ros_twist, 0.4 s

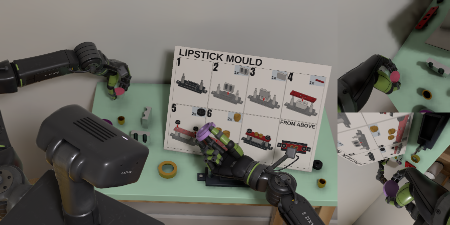R 431 -71 201, 4 82 57, 25 55 -80, 50, tips 15 14 124, 24 78 125, 6 78 125, -10 43 56, -22 42 51. L 592 297 50, -1 -4 -100, -100 2 0, 33, tips 15 -21 124, 23 -68 125, 6 -69 125, -10 -42 56, -22 -41 51. Base. Camera -402 -402 1152, 63 33 -70, 48 -88 2

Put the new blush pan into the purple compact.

right_twist: {linear: {x: 0.000, y: 0.000, z: 0.000}, angular: {x: 0.00, y: 0.00, z: 0.00}}
right_gripper: {position: 0.035}
right_thumb: {thumb_x: 0.000, thumb_y: 0.000, thumb_z: 0.000}
right_index: {index_x: 0.000, index_y: 0.000, index_z: 0.000}
right_middle: {middle_x: 0.000, middle_y: 0.000, middle_z: 0.000}
right_ring: {ring_x: 0.000, ring_y: 0.000, ring_z: 0.000}
right_little: {little_x: 0.000, little_y: 0.000, little_z: 0.000}
left_twist: {linear: {x: -0.092, y: -0.176, z: 0.166}, angular: {x: -0.54, y: -0.06, z: -0.18}}
left_gripper: {position: 0.018}
left_thumb: {thumb_x: 0.000, thumb_y: 0.000, thumb_z: 0.000}
left_index: {index_x: 0.000, index_y: 0.000, index_z: 0.000}
left_middle: {middle_x: 0.000, middle_y: 0.000, middle_z: 0.000}
left_ring: {ring_x: 0.000, ring_y: 0.000, ring_z: 0.000}
left_little: {little_x: 0.000, little_y: 0.000, little_z: 0.000}
cmd_vel: {linear: {x: 0.000, y: 0.000}, angular: {z: 0.000}}
